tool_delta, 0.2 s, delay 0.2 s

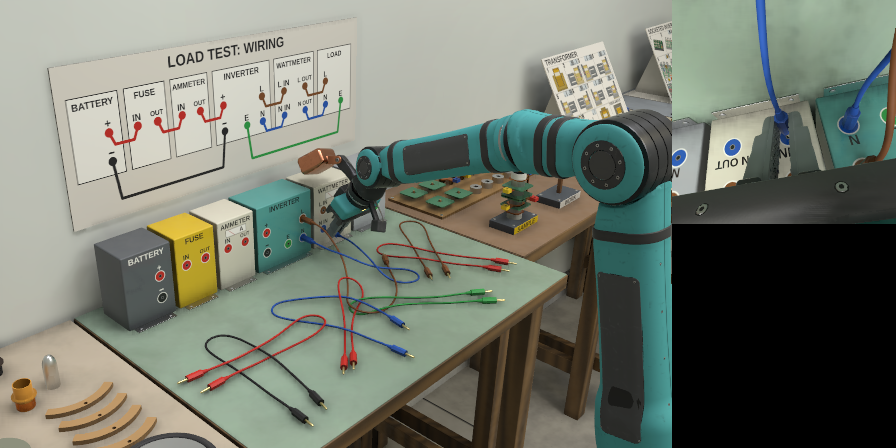R 1 692 1481, -42 82 39, -69 0 -73, 11. Camera 742, 0 42 91, 100 0 0

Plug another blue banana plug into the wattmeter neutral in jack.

R489499508500500500489
